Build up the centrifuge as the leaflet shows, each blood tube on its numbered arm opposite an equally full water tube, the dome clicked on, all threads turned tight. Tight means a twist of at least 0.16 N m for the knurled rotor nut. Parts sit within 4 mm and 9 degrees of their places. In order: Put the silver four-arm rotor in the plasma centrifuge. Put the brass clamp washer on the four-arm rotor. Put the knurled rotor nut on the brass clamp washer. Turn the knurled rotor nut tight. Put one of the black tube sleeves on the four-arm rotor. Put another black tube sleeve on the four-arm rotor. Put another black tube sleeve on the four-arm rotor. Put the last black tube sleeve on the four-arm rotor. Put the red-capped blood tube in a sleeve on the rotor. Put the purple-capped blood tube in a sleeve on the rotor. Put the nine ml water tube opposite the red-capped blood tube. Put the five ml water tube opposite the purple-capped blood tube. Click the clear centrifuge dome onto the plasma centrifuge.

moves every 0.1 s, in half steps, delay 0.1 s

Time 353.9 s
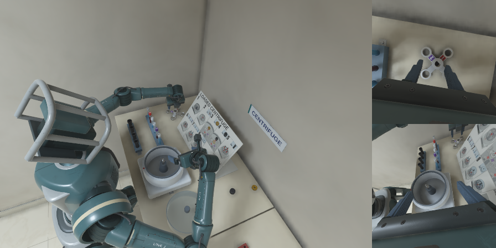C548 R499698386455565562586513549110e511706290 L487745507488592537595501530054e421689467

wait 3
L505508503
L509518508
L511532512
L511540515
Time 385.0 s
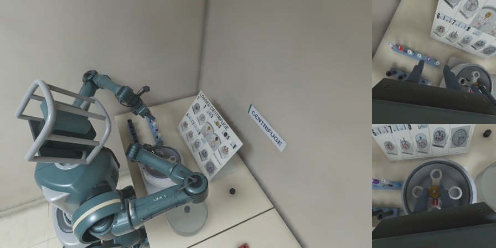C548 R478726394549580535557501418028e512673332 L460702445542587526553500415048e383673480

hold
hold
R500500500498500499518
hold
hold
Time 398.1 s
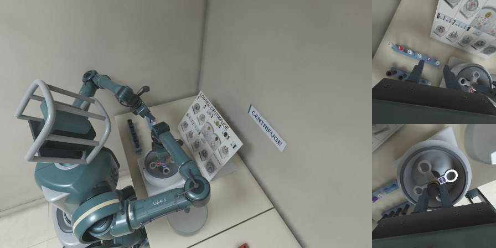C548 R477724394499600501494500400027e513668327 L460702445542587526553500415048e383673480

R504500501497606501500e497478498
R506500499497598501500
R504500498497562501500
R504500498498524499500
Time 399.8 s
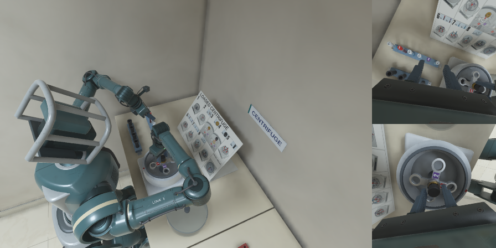C548 R477724394500600501434501425037e513665327 L460702445542587526553500415048e383673480

R501500498498462499500
R504500498498420499500
R503500499500396500500
R503500499503390499500
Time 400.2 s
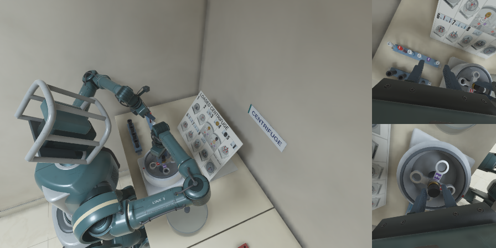C548 R477724394500600500467500406037e513667327 L460702445542587526553500415048e383673480

R500500500503388499500
R500500500501388498500
R500500500501390498500
R500500500501390498500
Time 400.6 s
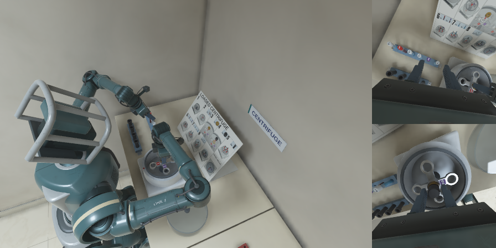C548 R477724394500600500546500411037e514670327 L460702445542587526553500415048e383673480

R500500500501390498500
R500500500500388500500
R500500500502388501500
R500500500503390499500
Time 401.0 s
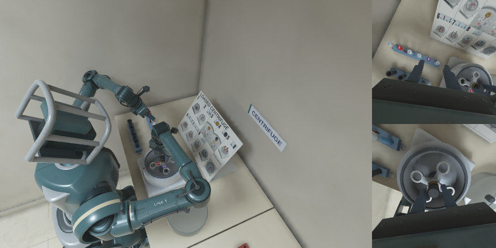C548 R477724394500600500596500473037e514673327 L460702445542587526553500415048e383673480

R501500498501390498500
R500500500501390498500e501502498
R500500500502388501500
R500500500500388500500
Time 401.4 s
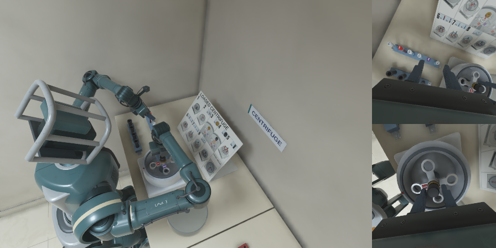C548 R477724394500600500586500552037e514674327 L460702445542587526553500415048e383673480

R500500500501390498500
R500500500503390499500
R500500500503390499500
R500502500501388498500
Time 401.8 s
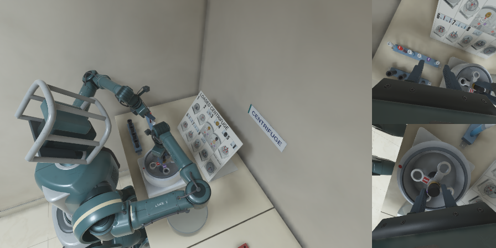C548 R477724393500600500521500598037e514676327 L460702445542587526553500415048e383673480

R500500500501388498500
R500500500500390500500
R500500500500390500500
R500500500501388498500
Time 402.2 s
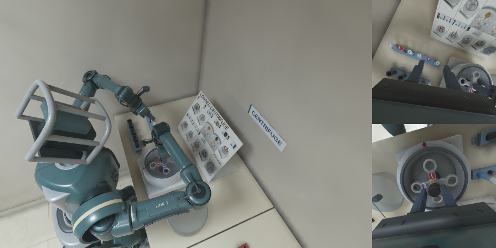C548 R477724393500600500443500582037e514678328 L460702445542587526553500415048e383673480

R500500500501390498500
R500500500501390498500
R500500500502388501500
R500500500502392501500e500500500
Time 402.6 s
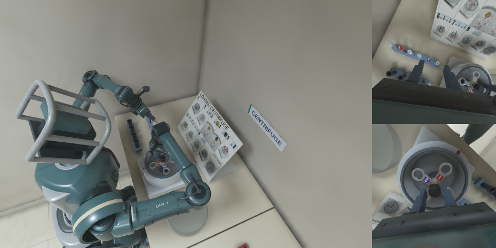C548 R477724394500600500401500515037e514679328 L460702445542587526553500415048e383673480

R501500498500426500500
hold
R500502500500494500500
hold
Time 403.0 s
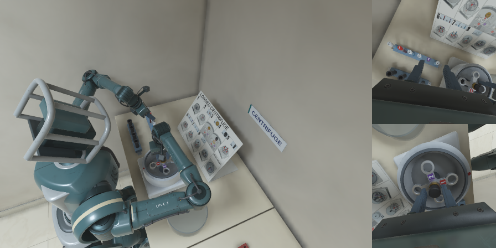C548 R477724393500600500404500472037e514679328 L460702445542587526553500415048e383672480

hold
R500500500500500500463
hold
hold
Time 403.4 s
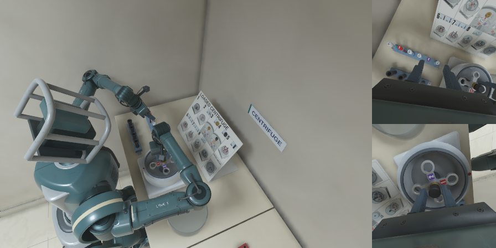C548 R477724393499600500404499471028e514679328 L460702445542587526553500415048e383672480

hold
R502500501501504498500
R502500501500538500500
R502500501498580499500
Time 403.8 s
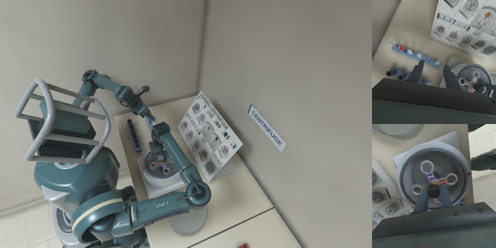C548 R477724393499600500402499481027e514679328 L460702445542587526553500415048e383672480

R503500502498604499500
R504500501499612502500
R504500501500614500500
R504500501498614499500
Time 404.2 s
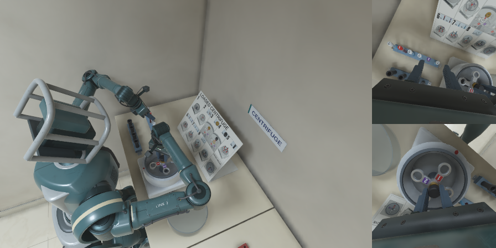C548 R477724393500600500417500556027e514679328 L460702445542587526553500415048e383672480

R504500501497612501500
R504500501499612502500
R504500501498612499500e500488500
R506500499498612499500
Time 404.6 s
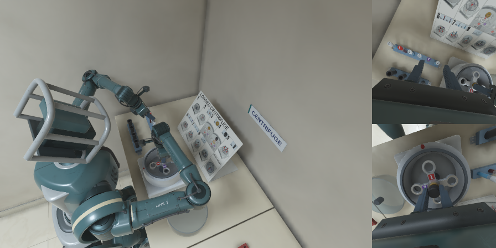C548 R477724394500600500484500599027e514677328 L460702445542587526553500415048e383672480

R506500499498614499500
R506500499497614501500
R506500499497612501500
R504500498497612501500e501486496
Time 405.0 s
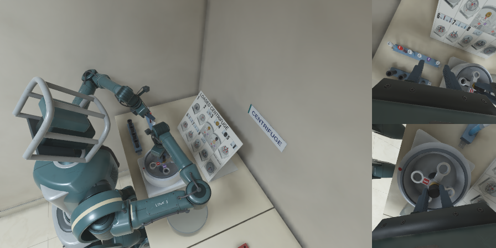C548 R477724394500600501561500579027e514677328 L460702445542587526553500415048e383672480

R504500498497612501500
R504500498497612501500
R504500498496612502500
R504500498496614502500
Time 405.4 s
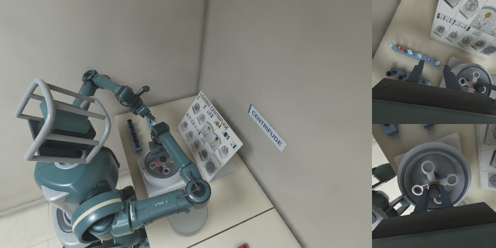C548 R477724394500600501600500510027e514674328 L460702445542587526553499415048e383672480

R502500497497614501500
R502500497499612502500
R502500497499612502500
R502500497499612502500
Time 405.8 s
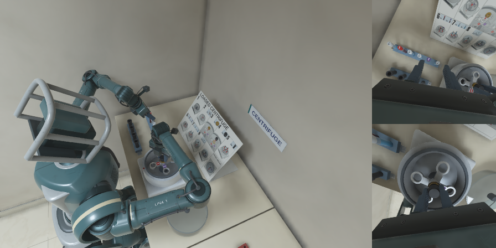C548 R477724394501600501575500434027e514673327 L460702445542587526553500415048e383672480

R501500498498612503500
R501500498498612503500e498484499
R501500498499612502500
R501500498497612501500
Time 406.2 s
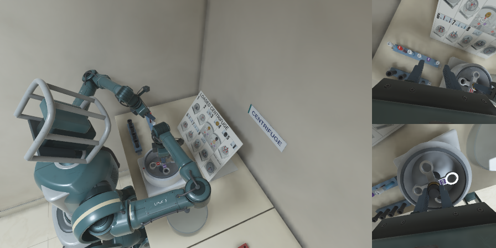C548 R477724394500600501502501400027e514670327 L460702445542587526553500415048e383672480

R500500500497612501500
R500500500497608501500
R500498500499574502500
R500498500499530502500
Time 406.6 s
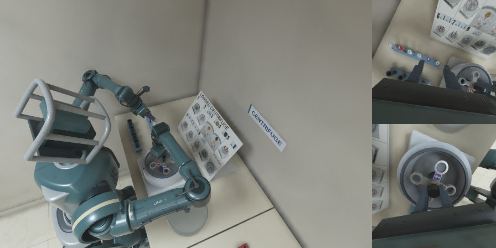C548 R477724393500600501436501423027e514668327 L460702445542587526553500415048e383672480

R500498500499506502500
hold
R500498500499500502510
hold
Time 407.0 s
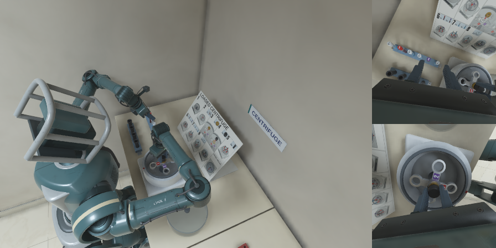C548 R477724393500600501434501425032e514668327 L460702445542587526553500415048e383672480

R500500500
hold
R500502500500496500500
R500500500500462500500
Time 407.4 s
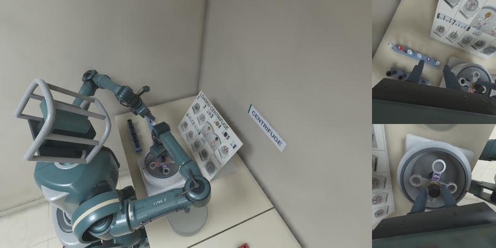C548 R477724393500600500435500424037e514668327 L460702445542587526553500415048e383672480

R500500500500420500500
R500500500501396498500
R500500500501390498500
R500500500501390498500
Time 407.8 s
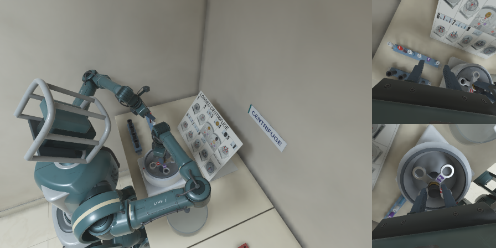C548 R477724393500600500497500400037e514670327 L460702445542587526553500415048e383672480

R500500500503390499500
R500500500502388501500
R500500500500388500500
R500500500501388498500
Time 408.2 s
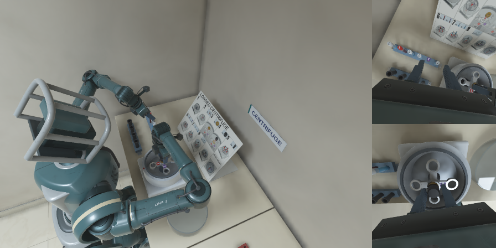C548 R477724393500600500571500429037e514673327 L460702445542587526553500415048e383672480

R500500500503390499500
R500500500503390499500
R500500500501388498500
R500500500501388498500
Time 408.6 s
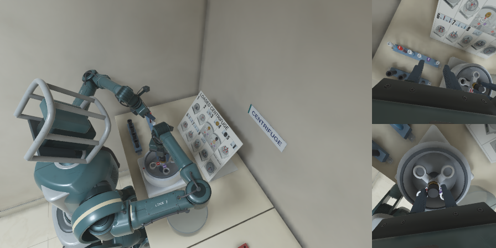C548 R477724393500600500600500504037e514675327 L460702445542587526553500415048e383672480

R500500500501390498500
R500500500500390500500e501500498
R500500500500388500500
R500500500503388499500
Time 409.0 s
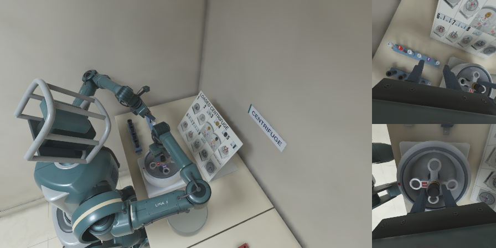C548 R477724394500600500566500575037e514676328 L460702445542587526553500415048e383672480

R500500500503388499500
R501500498501390498500
R500502500500390500500
R500502500500388500500
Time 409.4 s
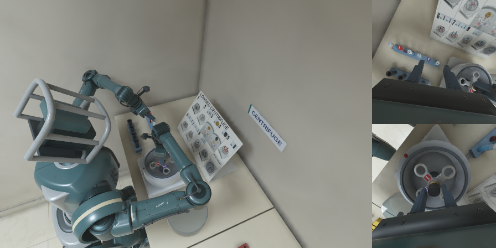C548 R477724393500600500490500599037e514677328 L460702445542587526553500415048e383672480

R500500500501388498500
R500498500501390498500
R500500500500390500500
R500500500502388501500
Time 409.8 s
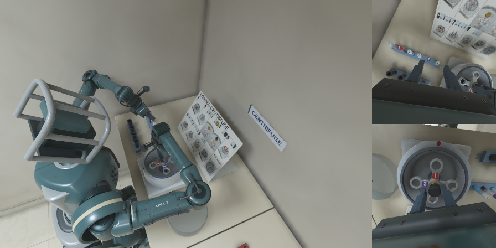C548 R477724393500600500420500561037e514679328 L460702445542587526553500415048e383672480

R500500500502388501500
R500500500501390498500
R500500500501392498500
R500500500501426498500
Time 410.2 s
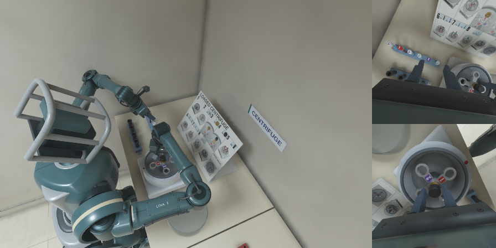C548 R477724393500600500401500484037e514680328 L460702445542587526553500415048e383672480

R500500500500468500500
R500500500
hold
R500500500500502500463
